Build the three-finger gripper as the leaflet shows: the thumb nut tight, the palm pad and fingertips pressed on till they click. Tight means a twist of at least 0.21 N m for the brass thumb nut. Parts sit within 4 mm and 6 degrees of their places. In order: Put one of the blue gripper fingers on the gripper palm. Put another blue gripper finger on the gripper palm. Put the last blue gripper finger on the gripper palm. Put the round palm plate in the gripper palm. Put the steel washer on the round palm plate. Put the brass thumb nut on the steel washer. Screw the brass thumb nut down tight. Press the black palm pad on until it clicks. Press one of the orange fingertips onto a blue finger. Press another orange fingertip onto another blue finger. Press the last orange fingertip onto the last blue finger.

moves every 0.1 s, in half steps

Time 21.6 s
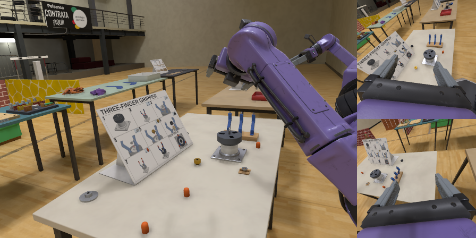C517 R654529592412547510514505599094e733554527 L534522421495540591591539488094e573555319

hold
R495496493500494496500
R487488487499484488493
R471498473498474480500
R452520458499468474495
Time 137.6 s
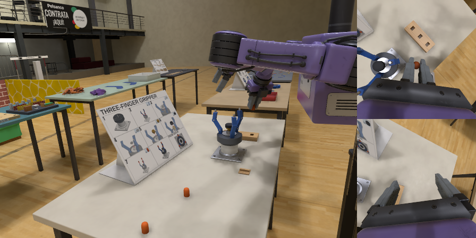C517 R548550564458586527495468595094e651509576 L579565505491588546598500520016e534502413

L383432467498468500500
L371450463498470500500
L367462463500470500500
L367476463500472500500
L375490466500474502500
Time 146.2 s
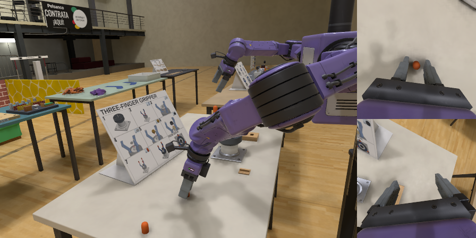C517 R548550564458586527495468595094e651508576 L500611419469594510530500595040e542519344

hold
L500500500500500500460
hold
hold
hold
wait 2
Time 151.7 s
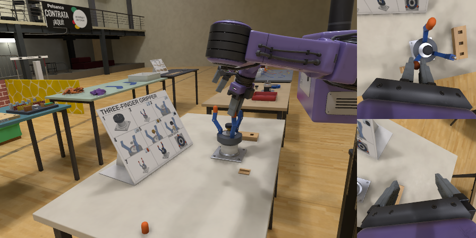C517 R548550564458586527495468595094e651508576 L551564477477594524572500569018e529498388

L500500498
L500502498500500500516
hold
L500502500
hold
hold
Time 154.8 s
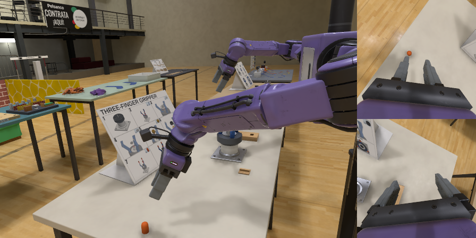C517 R548550564458586527495468595094e651508576 L479590385452588500499499600040e560514327

L465578456500488504500
L482568480500494502500
L494544495
hold
hold
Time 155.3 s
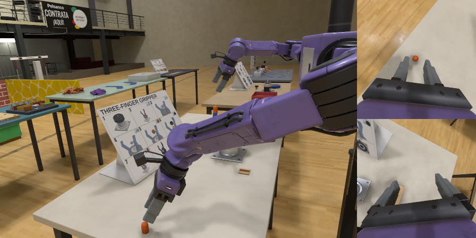C517 R548550564458586527495468595094e651508576 L476601381451587498495500600040e557516329

hold
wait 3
L494514497
L488528497
L483540494
L480542496e480514518
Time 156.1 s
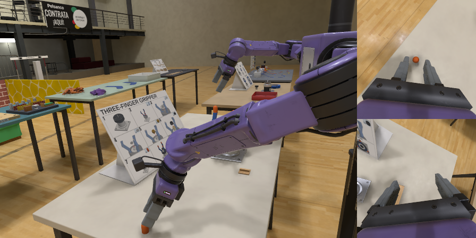C517 R548550564458586527495468595094e651508576 L475605381451587498495500600040e554516331

L482536498498500500500e482514516
L486528500
L490516501
L494510499
hold
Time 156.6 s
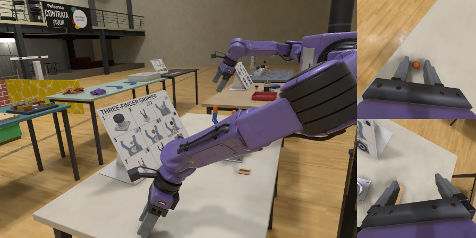C517 R548550564458586527495468595094e651509576 L472611380451587497495500600040e551519334

hold
hold
L500500500500500500461
hold
hold
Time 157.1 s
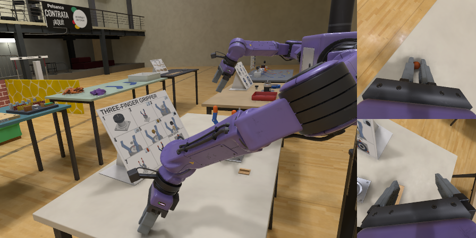C517 R548550564458586527495468595094e651509576 L471611380451587497495500600018e551519334

hold
hold
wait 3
L502478502
L507456509500504500500
L528440535500512500500
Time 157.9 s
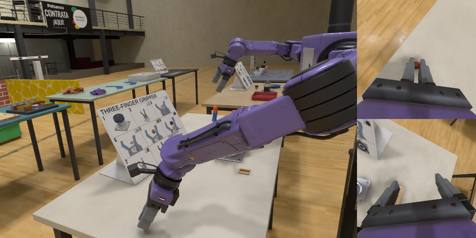C517 R548550564458586527495468595094e651509576 L472606381451587498496500600016e552518333

L553440564500520500500
L569444588500528500500
L574446597500530500500
L575446599500532498500
L577446599500532498500
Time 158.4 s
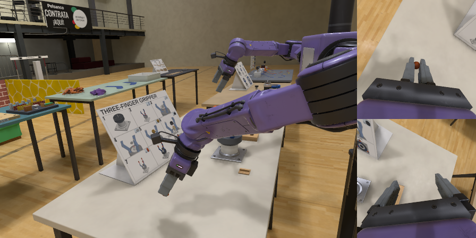C517 R548550564458586527495468595094e651509576 L487594400452587508517501599016e555515330

L579448599500532498500
L579448599500532500500
L577448599500532500500
L577446599500532500500e473490523
L578446597500532498500
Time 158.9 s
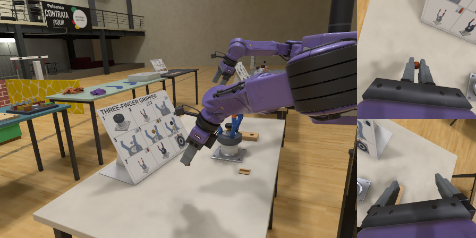C517 R548550564458586527495468595094e651509576 L502583419454587518538501593016e552512333

L580448597500532498500
L580448597502532500500
L580448597500532500500
L580446597500532500500
L580446597500532498500
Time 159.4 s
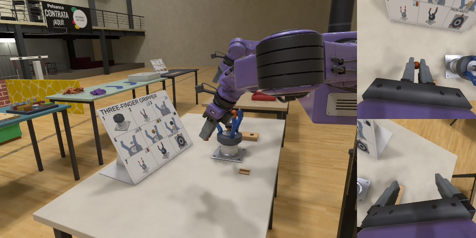C517 R548550564458586527495468595094e651508576 L521571443461587529560501580016e543507343

L580446597500532498500
L580446597500532498500
L580446597500532500500
L580446595502532500500
L580448595502532500500
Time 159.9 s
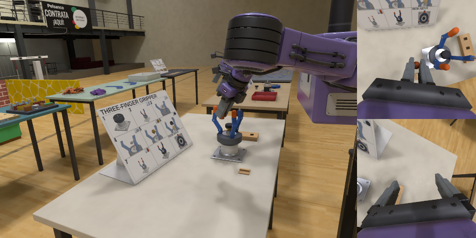C517 R548550564458586527495468595094e651508576 L538559464469587537578501563016e534498362

L580446595502532498500
L580446597500532498500e485474601
L580448597500532498500e490480604
L582456598502532500500
L578470595502532500500
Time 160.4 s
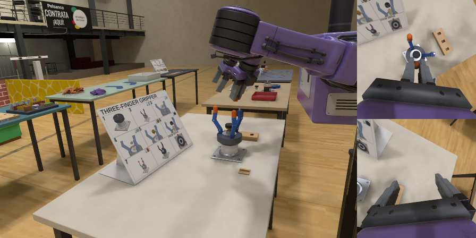C517 R548550564458586527495468595094e651508576 L554549483478588542589501545016e531492384

L567508582502528500500
L553544564502522498500
L532564538
L514562518502506498500
L502542504
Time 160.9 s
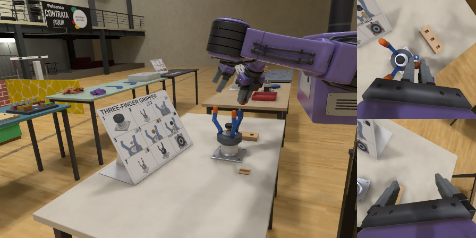C517 R548550564458586527495468595094e651508576 L565556495484588546595500532016e531495399

hold
hold
hold
hold
hold
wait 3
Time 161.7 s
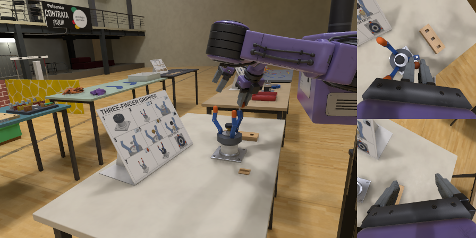C517 R548550564458586527495468595094e651508576 L565559495485587546595500531016e531497399

L494502513
L491504525
L490508531
L491512525500500502500
L494514515
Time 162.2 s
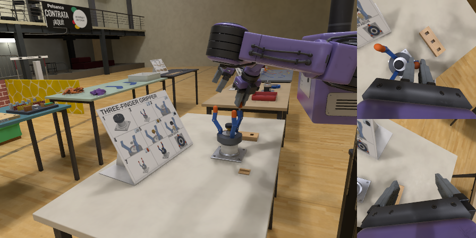C517 R548550564458586527495468595094e651508576 L563560500485588546595500531016e531498402

L497516508
L500518502
L500522502
L498526502
L498528502
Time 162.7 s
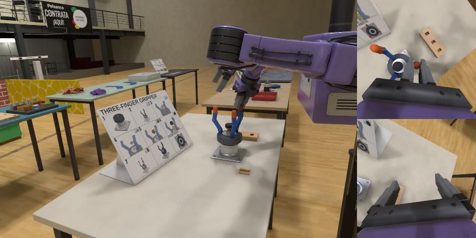C517 R549550564458586527495468595094e651508576 L563563501484587547595501531017e531499404

hold
hold
hold
L498506500
L500498500
L500496500
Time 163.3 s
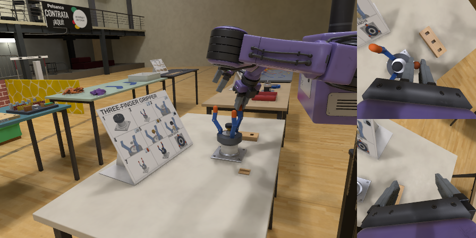C517 R548550564458586527495468595094e651509576 L563564501484587546595501531018e531500404

hold
hold
hold
L502498500
L502502500500500500516
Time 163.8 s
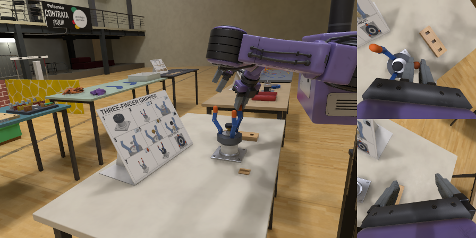C517 R548550564458586527495468595094e651508576 L563564501484588546595501531018e531499404

hold
hold
hold
hold
hold
L500478500
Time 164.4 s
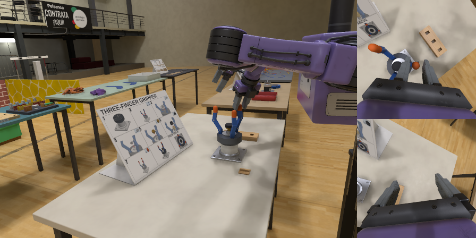C517 R548550564458586527495468595094e651508576 L563564501484588546595501531034e531500404

L498454496500500500504
L484434482500500502500
L468430460496498504509
L445448433493498507500
L429472414491496509507
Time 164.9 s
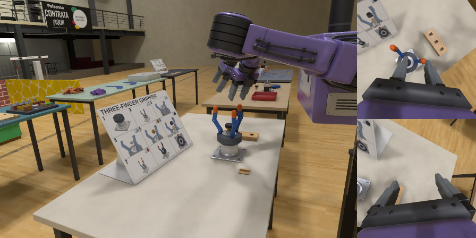C517 R548550564458586527495468595094e651508576 L559552496482588544595503532044e531493397

L418492402489496511500
L415498398487496513507
L415500396487496513500
L415500396487496513507
L415500396489496513500
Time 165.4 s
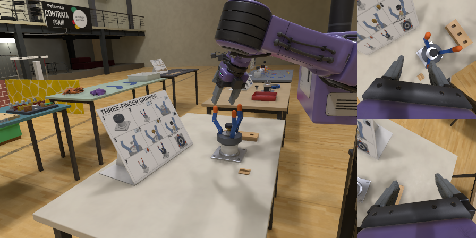C517 R548550564458586527495468595094e651508576 L541551474473589536593514534065e533490374

L415500396489496513506
L413498396487496513500
L413498396487496513507
L413498396487496513500
L415498396489494513507
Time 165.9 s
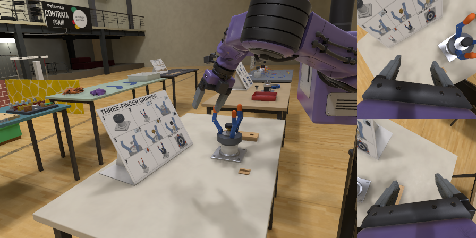C517 R548550564458586527495468595094e651508576 L520550449463589527590527535085e540491353

L415498394489494513500
L415498396487494513506
L415498398487496513500
L420500403489496511503
L433500418491496509500
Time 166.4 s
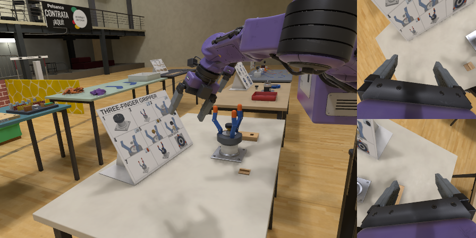C517 R548550564458586527495468595094e651508576 L502550428455587519586537535094e550496338

L449500438491496507500
L470500462493498505500
hold
L496500496
hold
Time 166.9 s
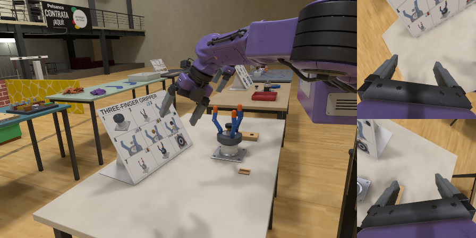C517 R548550564458586527495468595094e651508576 L497550421452586516585540535094e553498334

hold
hold
hold
hold
hold
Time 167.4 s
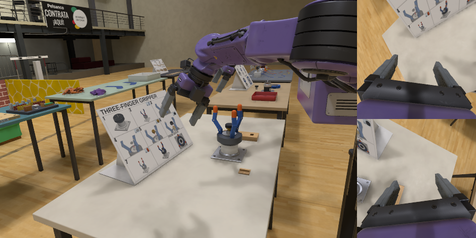C517 R548550564458586527495468595094e651508576 L497550421452586516585541535094e553498334

hold
hold
hold
hold
hold
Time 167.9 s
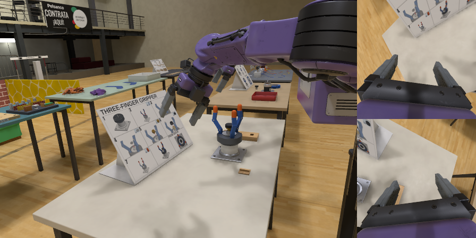C517 R548550564458586527495468595094e651508576 L497550421452586516585541535094e553498334

done
